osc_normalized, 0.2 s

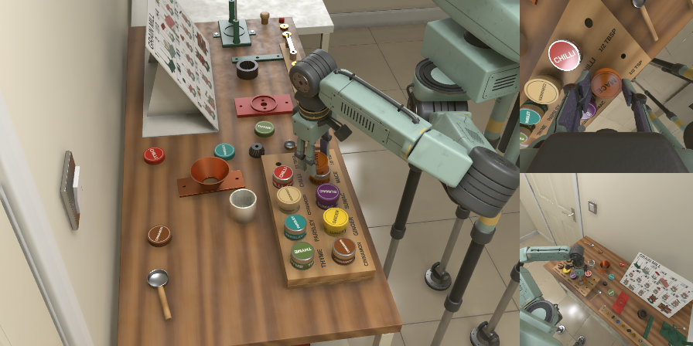R 507 -28 948, -14 -7 -99, -90 -41 16, 50. Base. Camera 999 794 1817, -29 -66 -70, -92 39 1

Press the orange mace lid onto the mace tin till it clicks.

[-0.023, 0.050, -0.028, 0.000, 0.000, 0.000, 0.33, 0.000, 0.000, 0.000]
